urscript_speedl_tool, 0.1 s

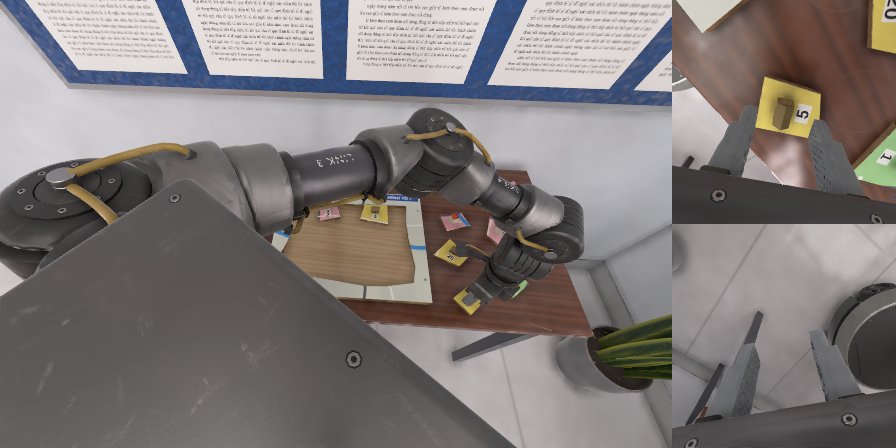R 606 588 -122, 0 100 0, -69 0 -73, 44. L 332 655 222, 0 100 0, 77 0 63, 44. Base. Head 40 57. Camera 1470, 0 84 54, 100 0 0

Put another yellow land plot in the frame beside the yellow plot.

speedl(in_tool([0.000, 0.000, 0.000, 0.00, 0.00, 0.00]), a=5) # right
rq_move(154) # right
speedl(in_tool([-0.008, -0.003, 0.069, 0.00, 0.00, 0.00]), a=5) # left
rq_move(153) # left
set_base([0.000, 0.000, 0.00])
set_head([0.00, 0.00])
